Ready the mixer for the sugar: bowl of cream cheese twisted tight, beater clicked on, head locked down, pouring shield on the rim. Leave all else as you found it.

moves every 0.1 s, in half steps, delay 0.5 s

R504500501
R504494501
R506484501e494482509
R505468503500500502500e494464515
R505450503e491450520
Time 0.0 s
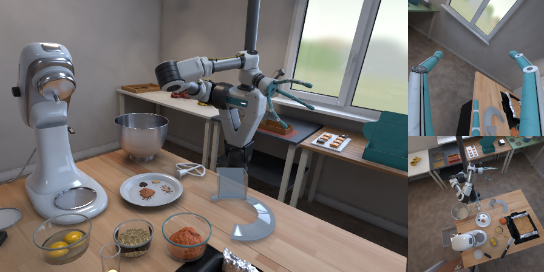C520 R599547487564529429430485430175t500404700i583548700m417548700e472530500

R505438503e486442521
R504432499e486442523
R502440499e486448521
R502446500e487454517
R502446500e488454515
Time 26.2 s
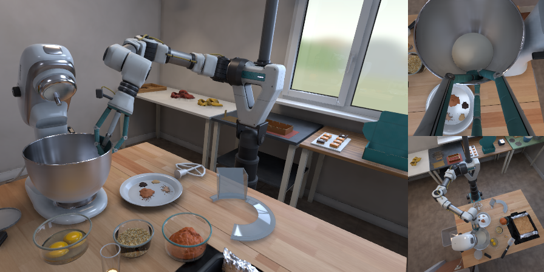C520 R430584429465587466474526593022t500515692i491484691m485513700e440508541

R524500477492532506500t497515491e533500443
R522500477492530506500t497515491
R525500475492526506500t497515491
R527500474492524506500t500517489i472495482m548465472
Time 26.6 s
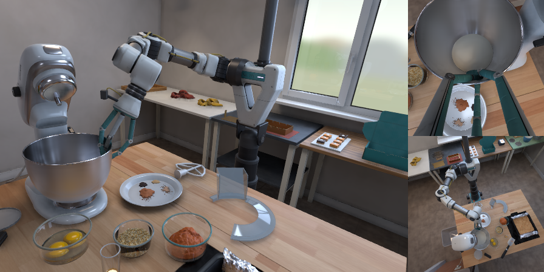C520 R432584426458587473492526596023t500515692i491484691m484514700e445505533

R527500474492520506500
R524498477494516507500i474496484m543460473
Ri477500488m537453474
Rm534449474
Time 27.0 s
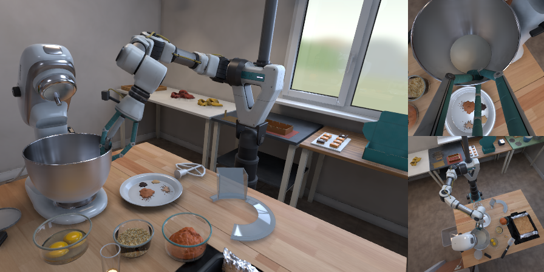C520 R433584425455587479506526596023t500515692i492485692m486517699e450505525

Rt500516490i476498486m539456474
hold
hold
R515498489504498501500t500511493i484497491m531469483
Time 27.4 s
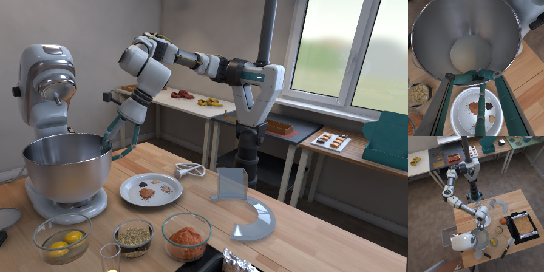C520 R434585423452586483514527595029t500516692i490482689m494525698e453505521

R512496493504496501500t500503498i495500498m508490497
R510496494504494499500t500499500i500501500m499499500
R507496498500494500500t500499500i501501500m496499500
R501496502500494498500t500498500i501502500
R499498506500494498500t500497500i501502500m497499500
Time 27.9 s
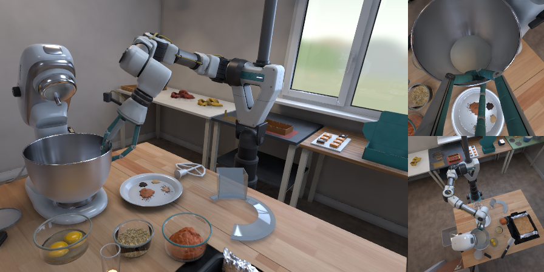C520 R434585423452586483515527595029t500515692i489481688m495526698e453505520

R498498508502492499500t500487503i508509503m493498501
R496498507502492499500t500471506i519516507m485496501
R494498507500494498500t500466507i525520508m479494501
R495498505501494496500t500468505i525520506m480497500
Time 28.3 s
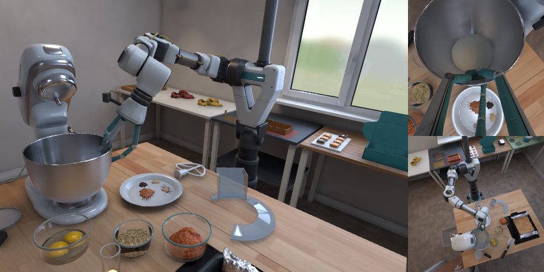C520 R435584421453587483512526596029t500514692i492481689m492528698e453506520

Rt500479503i518516504m487499500
Ri508514502m495499500
Rm500498500
Rm502497500
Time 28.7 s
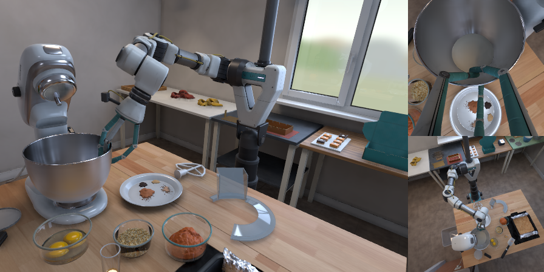C520 R434584422455588482509525597024t500491696i511491695m477523699e451506523

Ri500504500m503497500
Ri500504500m504497500
R504484501t500499500m504498500
R501460502i499504500m504498500
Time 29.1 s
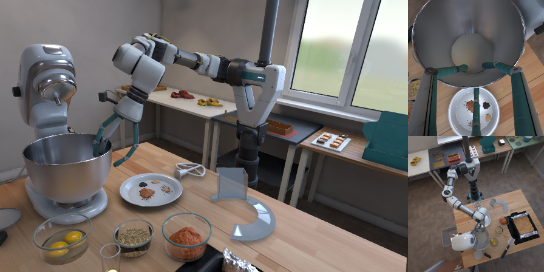C520 R434585423457588481507524597053t500470699i527512699m465521699e451506523

R500430502i499504500m504498500
R500406502
R503398503500498500500i501499500m503498500
R511398507502496499500
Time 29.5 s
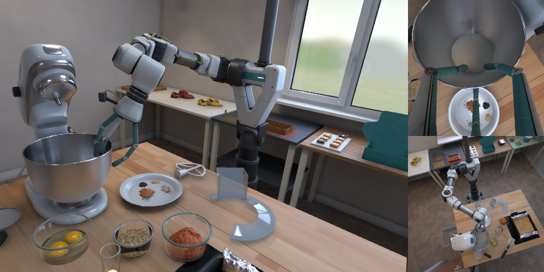C520 R433584423457588482507524597050t500470699i527513699m469518699e451506523

R526414521505488497500i501498500m505496499
R549436542510478494500m505496499
R571460562513468491500m501499500
R590478577516460487500
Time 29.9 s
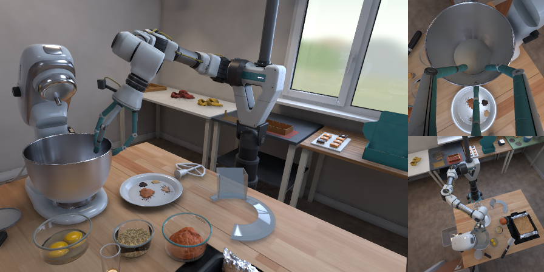C520 R433572423457588481507524597051t500469699i526517699m470518700e451501525

R595492582518456486500m499501500
R596504583518456486500e470500552
R595518580518458486500e474504545
R592532575516462487500
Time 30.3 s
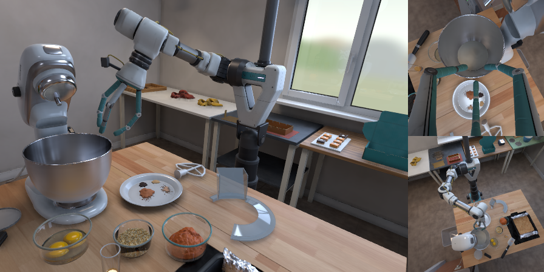C520 R440560428462590481498520598047t500469699i527515699m475514699e450495530

R587548572516464487500
R582564567515468489500
R576578565515470489500
R575588563513472491500
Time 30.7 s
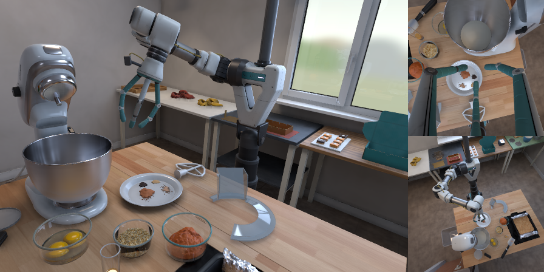C520 R456560442473594481474512596048t500469699i527515699m474515699e445494539

R573594560511474490500
R571594560511474490500
R572594558511474490500e486544505
R570592557510476492500
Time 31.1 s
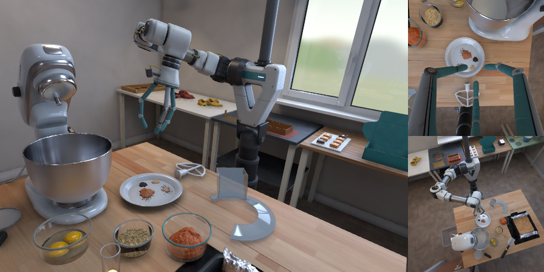C520 R470570454482597485456506590048t500469699i527515699m474515699e442498543

R561582551510478492500
R551568542508482494500
R534544527505488495500
R521522516
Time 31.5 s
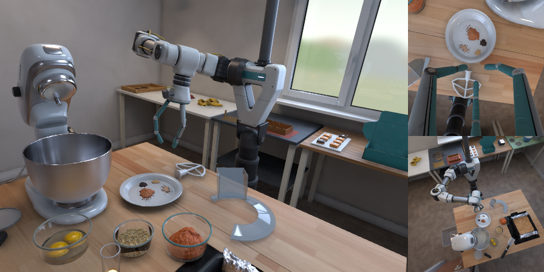C520 R482586464489599489443503582048t500469699i527515699m474515699e439506544

hold
hold
hold
hold
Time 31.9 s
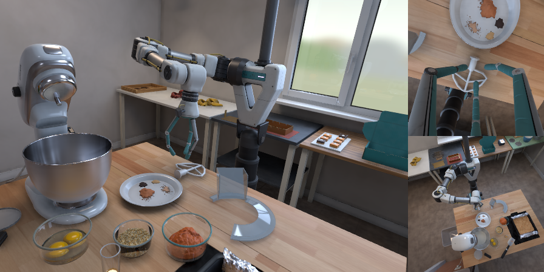C520 R491599472494600493434502575048t500469699i527515699m474515699e438511543

hold
hold
R500500500
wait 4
R504518499
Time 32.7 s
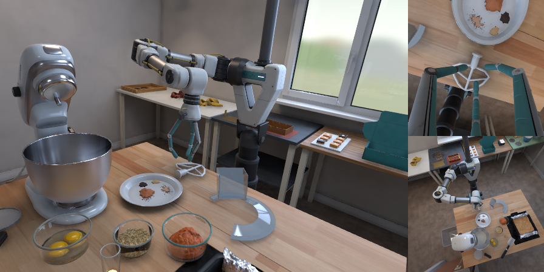C520 R492600473495600493434502575048t500469699i527515699m474515699e438512543

R504534499500498500500
R502546499
R503544497
R503540497
R501538496
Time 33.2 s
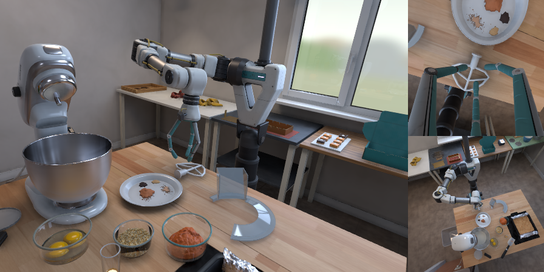C520 R491601473495600493434502575048t500469699i527515699m474515699e438512543

R500538498
R500534498
R502522499
hold
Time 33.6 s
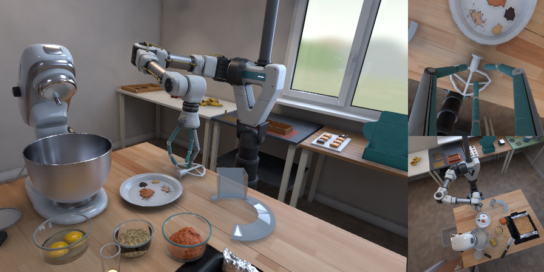C520 R491608472495600493433502574048t500469699i527515699m474515699e438517542

hold
hold
R502498500t500502500i498499500m502499500
Rt500504500i496498500m504498500
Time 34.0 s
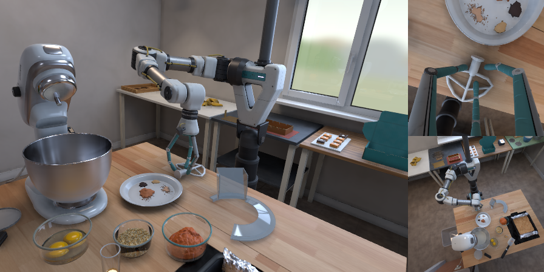C520 R491614472495600493433502574048t500469699i527515699m474515699e438520541

Rt500504500
Rt500504500i496498500m504498500
Rt500504500i496498500m504498500
Rt500504500i496498500m504498500
Rt500504500i496498500m504497500
Rt500504500i496498500m504497500
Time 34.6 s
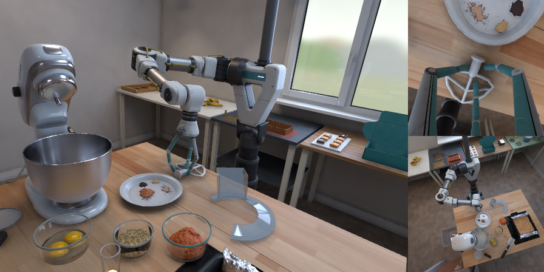C520 R491615472495600493433502574042t500472699i524514699m476514699e438520541

Rt500504500i496498500m504498500
Rt500500501i496498500m504498500
Rt500499500i501500500m504498500
Rt500513495i486491494m515491494
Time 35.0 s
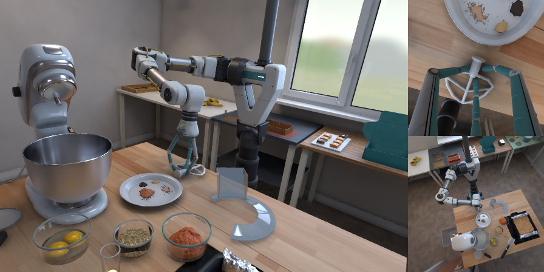C520 R491615472495600493433502574032t500477699i520511699m481511699e438520541

Rt500528489i471482486m529483486
Rt500528490i471482486m529482485
Rt500527490i478482489m524480487
Ri479481489m523479487
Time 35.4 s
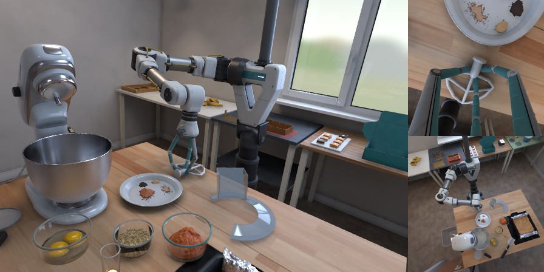C520 R491615472495600493433502574026t500478700i516510699m485509700e438520541

Rm523478487
Ri480480489
hold
Rm522478487
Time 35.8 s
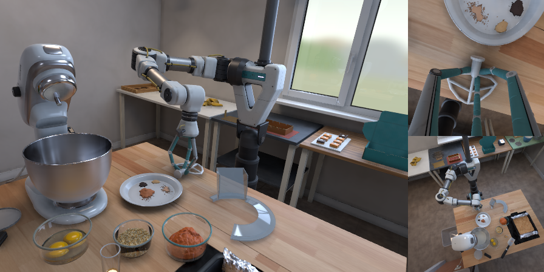C520 R491615472495600493433502574017t500481698i509509697m490509698e438520541

hold
Ri481479490m521477487
hold
R504486501
R504466501t500528489i482479490m521477487
R502444500
R502432499500502502500e499458512
R499426496498504501500t500532488i481478489m522475486
R496426493493508502500t500535486i477476487m526473483
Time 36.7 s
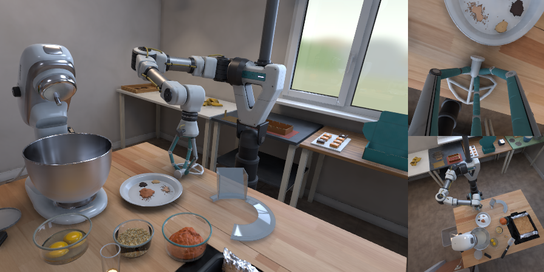C520 R491614472495600493433502574017t500480698i509508697m490508698e438520541

R487424486486516505500t500539484i474473484m530471480
R479420478477524509500t500537484i472472482m532470478
R471416470470532511500
R466412462465538514500i473472483
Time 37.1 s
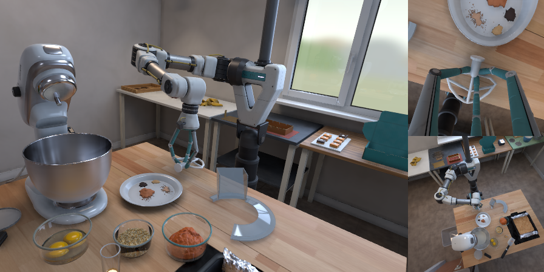C520 R491604471494599492434502575017t500480698i509508697m490508698e438514542

R465412460464540513500
R463412459462540513500i474472483m530470479
R463414458462540513500e508454517
R462416455461540515500
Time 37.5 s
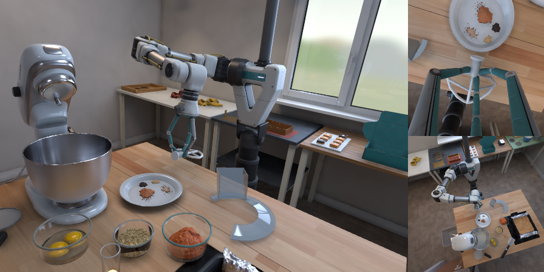C520 R487592467489598482443508582016t500480698i509507697m490507698e438508546

R459420450461542515500i475472484
R456426445461542515500
R449432441462542513500i476472484m529469479
R444438436461540515500
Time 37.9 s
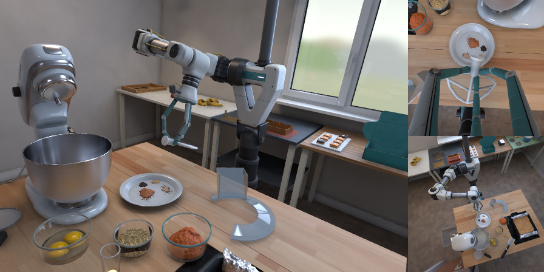C520 R479578459476591466462524589016t500480698i509507697m490507698e439500550

R440444429461540515500
R435450423461540515500t500538484i477472485m528469480
R430456418461540515500e523496452
R425462413461540515500e527500445
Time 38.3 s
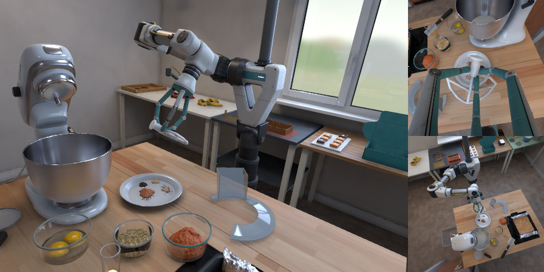C520 R469564449457578454483543589016t500479698i509507697m490507698e441494548

R423464408461540515500e531506438
R421468405461540515500i478472485m527469480e532518430
R418472409464538513500e532524432
R420482419468534512500e528528441
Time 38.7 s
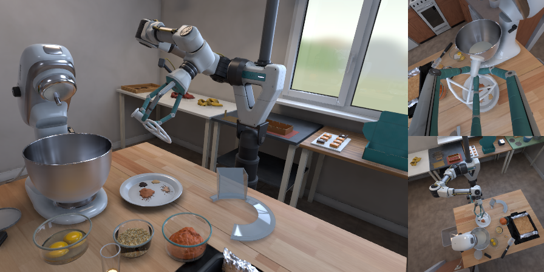C520 R458556437442565450497559581016t500479698i509506697m490506698e445493541

R423490437475526510500i479472486m526468480e520528456
R431498453482518508500e512526470
R436506469488510505500
R440514478t500539483i480472486m525468481
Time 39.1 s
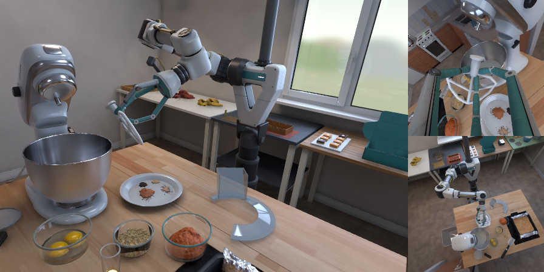C520 R441549420425547454510577563016t500479698i510506697m491506698e451494529

R441518487496502501500
R445520490
R456514493
Rm524469481
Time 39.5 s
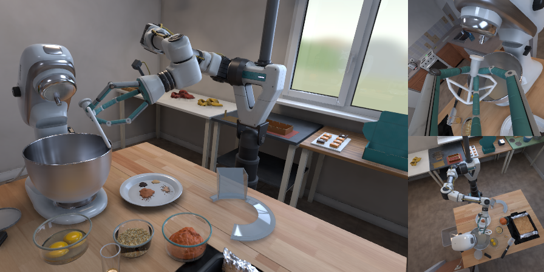C520 R430549412419540458513583554016t500479698i510506697m491506697e454498523

hold
hold
hold
hold
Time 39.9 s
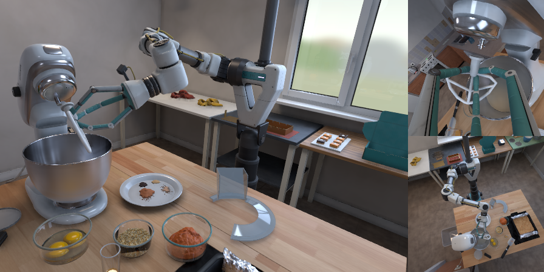C520 R420552410418539458514584552016t500479698i510506697m491506697e452502523

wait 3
R501494504500502502500
R498492508498504501500t500540483i480472487m523469482
R493490511
R493490511498504501500
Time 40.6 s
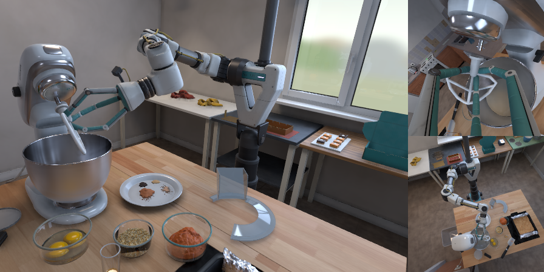C520 R418553410418539458514584552016t500479698i510506697m491506697e452502524

hold
hold
R502496500
hold
hold
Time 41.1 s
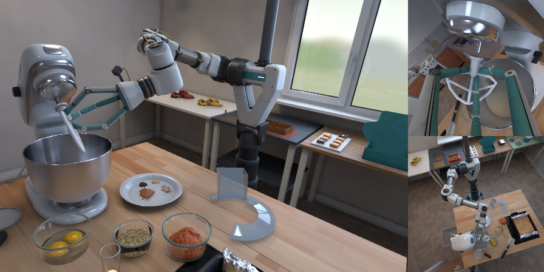C520 R417552411417538459514585551016t500479698i510506697m491506697e451502524

hold
R501496502498500501500
hold
R499494504
R499492504
R499490506
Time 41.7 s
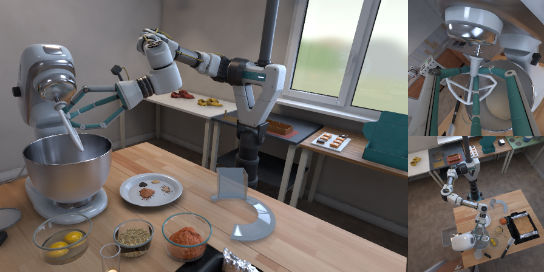C520 R416551412417538460514585551016t500479698i510506697m491506697e451502524

R498488508
R496486509
R493484513
R490482514
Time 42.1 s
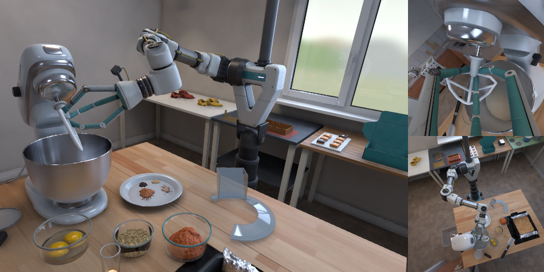C520 R416551412417537459514585550016t500479698i510506697m491506697e451502525

R488482515
R488482515
R488484515
R488482515
